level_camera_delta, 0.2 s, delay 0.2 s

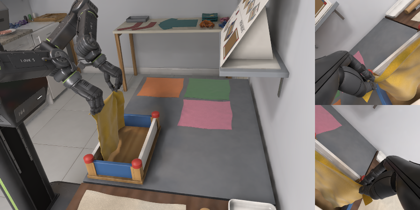R -244 448 728, 0 100 0, 98 1 -20, 0, tips 13 33 105, 18 44 106, 4 42 104, -11 38 102, -23 40 92. L -207 466 906, 0 100 0, -98 0 21, 0, tips 14 -31 104, 19 -42 106, 2 -37 105, -11 -38 103, -24 -40 92. Base. Camera 713, -4 52 85, 100 7 0

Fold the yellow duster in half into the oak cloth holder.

R504521498500500500500t504531483i499481491m500494497r500500500l501500500 L504521500t503471486i496519491m502507496r500499500l500500500 B500500500
